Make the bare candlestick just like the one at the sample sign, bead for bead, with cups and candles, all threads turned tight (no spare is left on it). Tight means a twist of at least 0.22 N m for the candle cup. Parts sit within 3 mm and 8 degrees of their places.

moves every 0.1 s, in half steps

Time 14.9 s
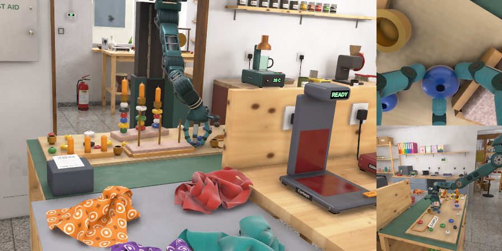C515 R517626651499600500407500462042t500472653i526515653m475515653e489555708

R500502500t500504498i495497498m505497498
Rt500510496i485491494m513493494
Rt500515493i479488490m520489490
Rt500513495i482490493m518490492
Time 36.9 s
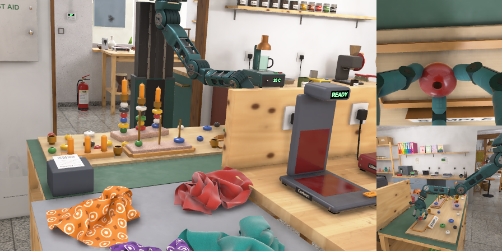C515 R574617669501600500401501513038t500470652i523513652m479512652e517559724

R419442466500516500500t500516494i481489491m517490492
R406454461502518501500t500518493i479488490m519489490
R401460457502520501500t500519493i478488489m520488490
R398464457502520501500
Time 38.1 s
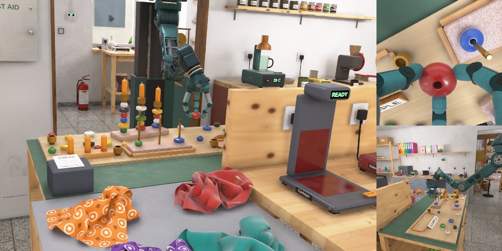C515 R513593643500600500415500552038t500470652i523513652m479512652e488562713

R401466457500520500500
R400466459500520500500
R400468459500520500500
R403472458499520502500
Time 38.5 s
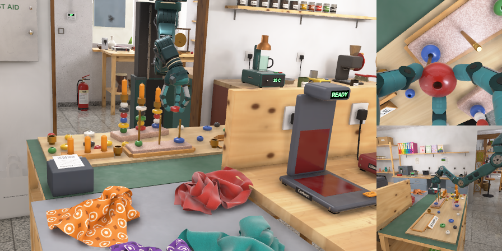C515 R494587635501600500422500563038t500470652i523513652m479512652e478555707

R412480463499518502500
R439498474500512500500
R467516487500506500500
R489516494
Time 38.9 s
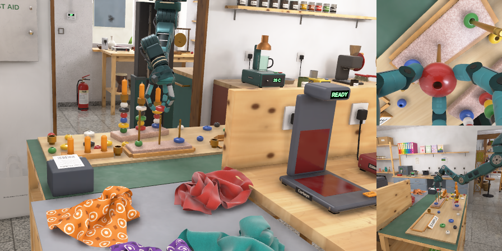C515 R480586630501600500428500570038t500470652i523513652m479512652e471551704

R498508499
hold
hold
R502504501
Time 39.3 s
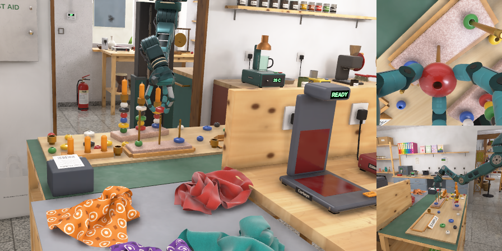C515 R480587629500600500429500570038t500470652i523513652m479512652e471551704

R502512501t500514495i484491493m512491494
R502518501m512491494
R500520500m512491494
R500526500m512491494
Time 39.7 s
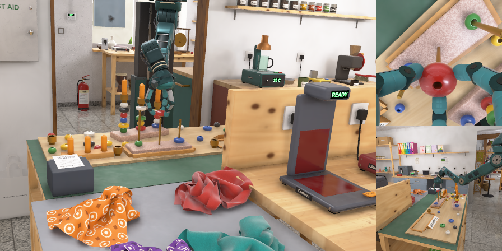C515 R480591629500600500428500570038t500470652i523513652m479512652e471552705

R500534500m512491494
R500556500i484492493m512491494
R500580500m512491494
R500592500t500515494i483491492m513490493
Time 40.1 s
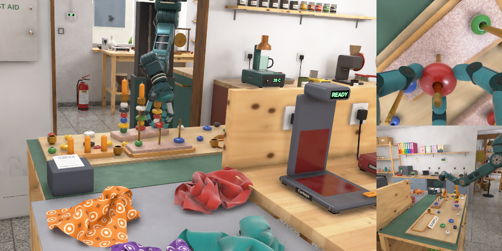C515 R480602630500600500428500570038t500470652i523513652m479512652e472555707

R500588500t500517493i481490491m515489492
R500560500t500518493i479489490m518488491
R500528500t500515494i483491492m514490493
R500506500t500505498i494497498m505497498
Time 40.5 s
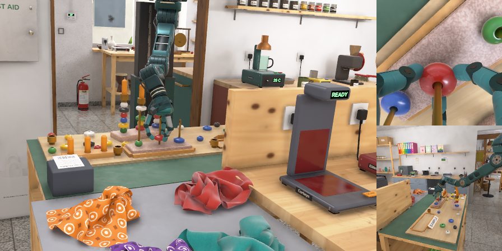C515 R480615629500600500428500570038t500470652i523513652m479512652e472556708

R500502500t500499500i501500500m499500500
Rt500499500i501501500m499501500
R500500500t500498500i501501500m498501500
Rt500498500i502501500m498501500
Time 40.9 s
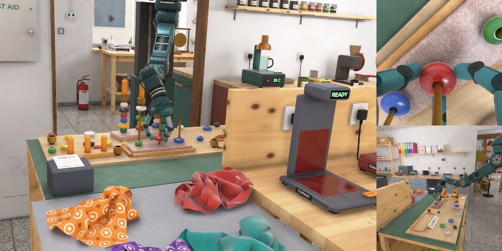C515 R480616629500600500428500570043t500468653i525515653m476514652e472556708

Rt500495500i506503500m494503500
Rt500496500m493504500
Rt500498500
hold
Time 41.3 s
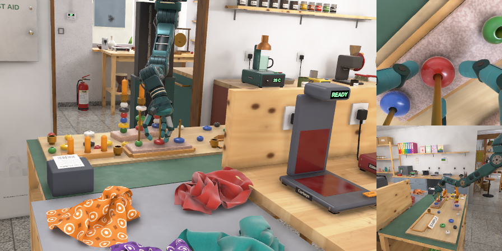C515 R480616630500600500428500570055t500464653i531518653m470517652e472556708

R500478500
R500444500500498500500
R500414500500496500500
R500398500500496500500
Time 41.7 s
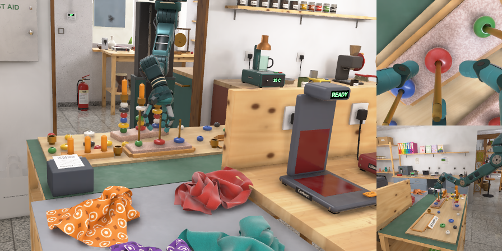C515 R480603629500600499427501569055t500464653i531518653m469518652e471556707

R508396509502494501500
R521406525502490501500
R539438547502486501500
R558478569503482500500t500501500i499499500
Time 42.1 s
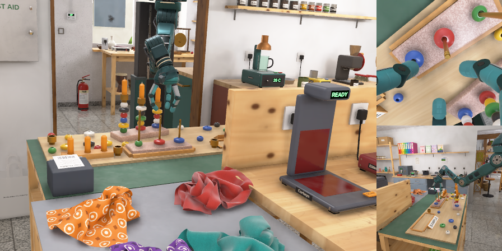C515 R486586636500600499422500563055t500464653i531518653m469518652e473555707

R569508583503480500500t500505500i495497500m504498500
R574522587501480498500t500505500
R572528586501480498500t500505500i495497500m504498500
R572528586503478500500t500501500i498499500m501499500
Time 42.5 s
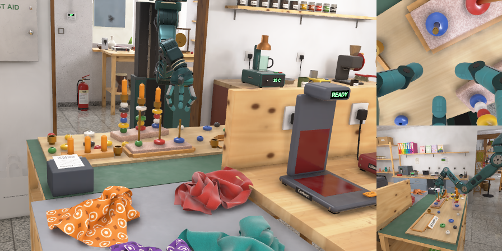C515 R499589652500600499415501552046t500469653i526515653m473516652e480567717

R572528586503478500500t500506498i493496497m507496498
R571528585502478501500t500502500i499500500m502499500
R569528586502480501500t500503499i496498499m504498499
R571526585501480498500t500499501i503501501m499501501
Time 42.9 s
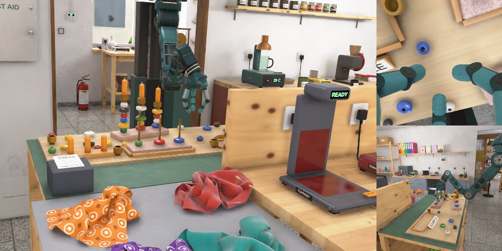C515 R515596672499600499407500537037t500473652i522513652m477514652e486576729

R571526585501480498500
R569526583501480498500
R569526583503478500500
R569526583503478500500
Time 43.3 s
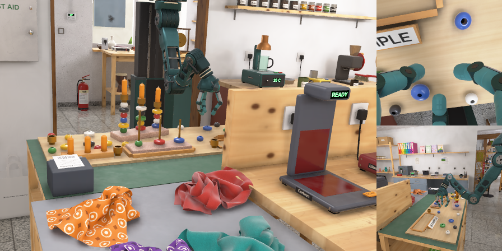C515 R530601689500600500402500522040t500472653i525514652m476514652e491582741

R569526583500480500500
R571526585500480500500
R569524586501480498500
R569524583501480498500
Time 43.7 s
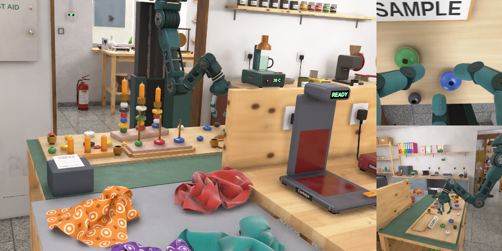C515 R545606707500600500400500508040t500472653i525514652m476514652e494585751

R568526582501480498500
R569526583501480498500
R569528583501480498500
R566530581501480498500
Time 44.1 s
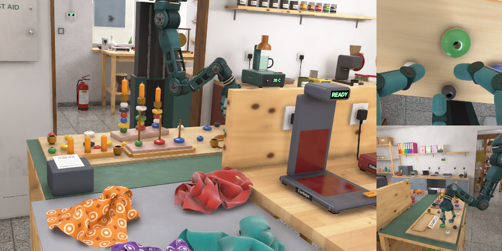C515 R559612725500600500400500493040t500472653i525514652m476514652e497587759

R553534565500484500500
R533538542500488500500
R517530521
hold
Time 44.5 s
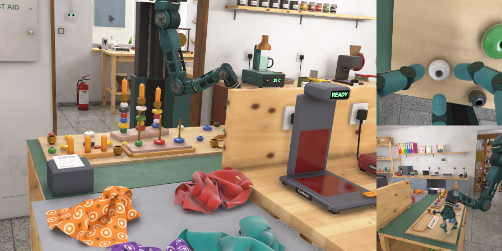C515 R566619733499600500401499486040t500472653i525514652m476514652e498587763

hold
hold
hold
R501514498
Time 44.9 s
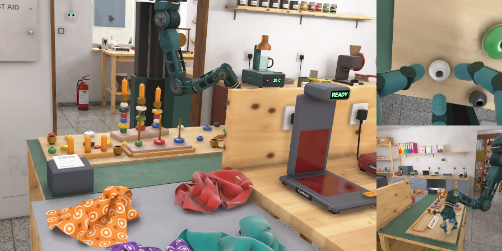C515 R566619733500600500401500486040t500472653i525514652m476514652e497587763

R501528498t500503500i498499500m502499500
R500532497t500505500i496498500m504498500
R498526499t500505500
R500518500t500505500i496498500m504498500
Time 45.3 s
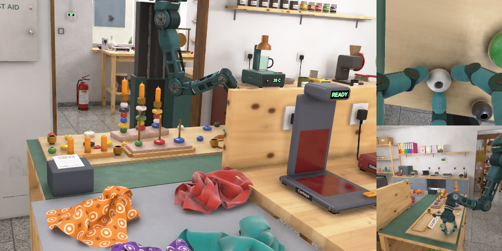C515 R566624732499600500401499486033t500476653i522513652m478512652e496588764

R502510501t500505500i496498500m504498500
Rt500505500i496498500m504498500
Rt500500499i496498500m499500500
Rt500504498i496498498m504498498
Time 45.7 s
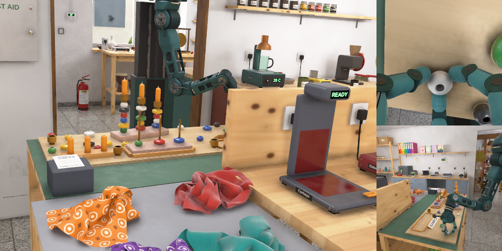C515 R566626732500600500401500486028t500479653i519511653m480512653e496588764

Rt500510495i489493494m513493493
Rt500514494i485492492m517490491
Rt500512495
R500498500
R500496500
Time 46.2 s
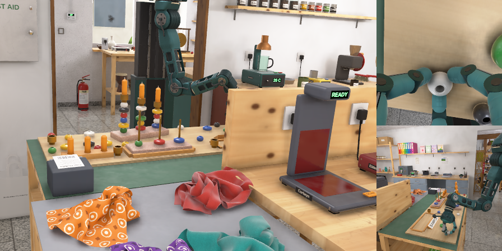C515 R566626732500600500401500486024t500481652i517510652m481511652e496588764

R498488496
R488472483500502500500
R476456466500506500500
R461454443500508500500
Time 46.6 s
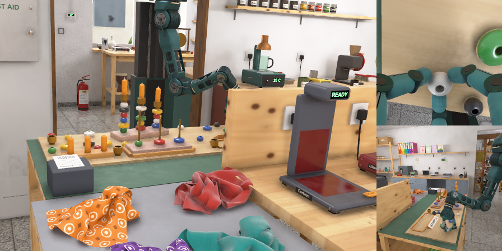C515 R564620729500600500401500488024t500481652i517510652m481511652e496588762

R447460425500510500500
R441466414500512500500
R439470413500512500500t500512495i485492493m517490492
R441472414500512500500
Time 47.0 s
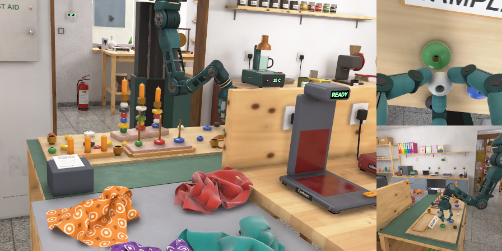C515 R552613712501600500400501496024t500481652i517510652m481511652e495586755

R441470414499512502500
R441470414500512503500i485492492
R442472415502512501500
R441472414500512500500
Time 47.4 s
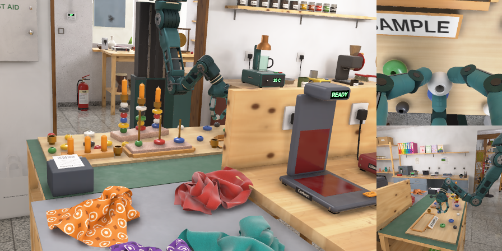C515 R539607694500600500400500504024t500481652i517510652m481511652e494583744

R439470416499512502500
R441470414499514502500
R441470414499516502500t500513494i484492491m518489490
R441470414500520500500
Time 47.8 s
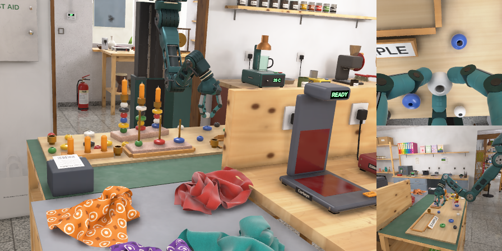C515 R527601676500600500401500514024t500481652i517510652m481511652e491577732

R441470414500520500500
R441470414499518502500
R439470416497516500500t500514494i483492491m519488490
R441470417497512500500i483492491m519488490
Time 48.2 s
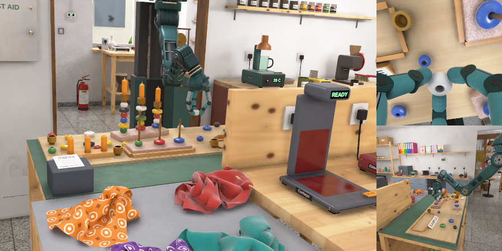C515 R514594658500600500404500528024t500481652i517510651m481511652e487569720

R442472415500508500500t500515493i482491490m520488489
R444476417500504500500t500516492i480490489m522486487
R447486425497504500500i480490489m522486487
R463504450i480490489m522486487
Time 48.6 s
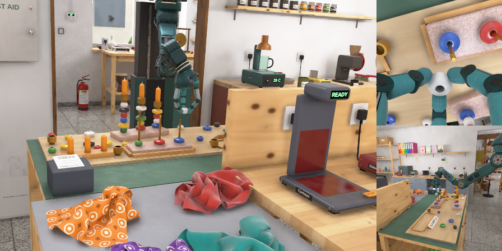C515 R502590641500600501405500532023t500481652i517510651m481511652e481556708

R482518475i480490489m522486487
R495516493i480490489m522486487
Ri480490489m522486487
Ri480490489m522486487
